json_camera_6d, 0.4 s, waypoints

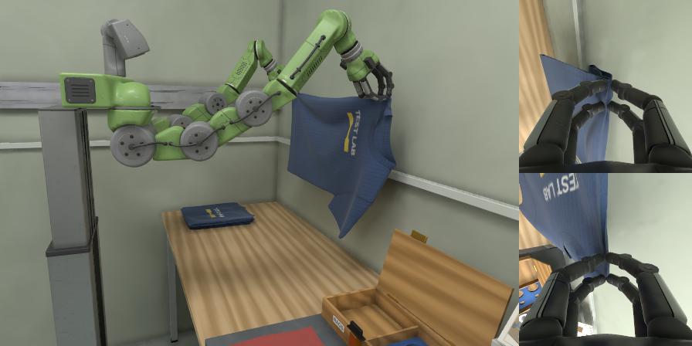R 364 -232 1051, 65 65 39, 67 -73 9, 0, tips 18 -9 145, 18 8 145, -18 8 145, -18 -7 144. L 156 -361 1608, 66 65 38, 68 -73 9, 2, tips 18 12 146, 18 -6 142, -18 -7 143, -18 10 145. Base. Camera 650, 2 -98 -22
{"right": {"position": [0.364, -0.232, 1.051], "rotation": [-0.347, -0.203, 0.916, 0.673, -0.734, 0.093], "gripper": 0.000, "thumb": [0.018, -0.009, 0.145], "index": [0.018, 0.008, 0.145], "middle": [-0.018, 0.008, 0.145], "ring": [-0.018, -0.007, 0.144]}, "left": {"position": [0.156, -0.361, 1.608], "rotation": [-0.336, -0.202, 0.920, 0.675, -0.733, 0.086], "gripper": 0.002, "thumb": [0.018, 0.012, 0.146], "index": [0.018, -0.006, 0.142], "middle": [-0.018, -0.007, 0.143], "ring": [-0.018, 0.010, 0.145]}, "base": [0.000, 0.000, 0.000]}

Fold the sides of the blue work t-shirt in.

{"right": {"position": [0.365, -0.234, 1.051], "rotation": [-0.347, -0.201, 0.916, 0.672, -0.735, 0.093], "gripper": 0.000, "thumb": [0.018, 0.012, 0.133], "index": [0.018, -0.022, 0.126], "middle": [-0.018, -0.022, 0.125], "ring": [-0.018, 0.022, 0.125]}, "left": {"position": [0.157, -0.362, 1.609], "rotation": [-0.336, -0.202, 0.920, 0.675, -0.733, 0.085], "gripper": 0.000, "thumb": [0.019, -0.011, 0.133], "index": [0.018, 0.021, 0.127], "middle": [-0.018, 0.020, 0.127], "ring": [-0.018, -0.022, 0.125]}, "base": [0.000, 0.000, 0.000]}
